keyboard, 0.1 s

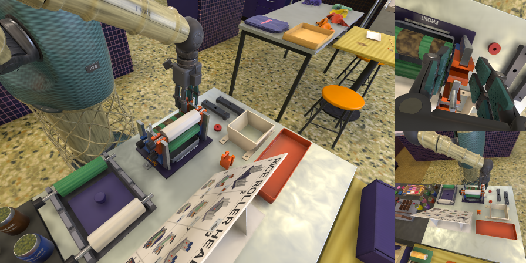R -16 441 555, 0 100 0, 69 0 73, 44. Base. Camera 1432, 4 73 68, 100 -5 0

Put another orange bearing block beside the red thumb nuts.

> x40
